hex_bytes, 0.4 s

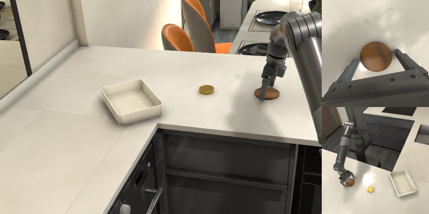R 341 832 1552, -18 98 9, 46 0 89, 110. Camera 850, -3 49 87, 100 7 0

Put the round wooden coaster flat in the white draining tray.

7F77FD82D800800800000
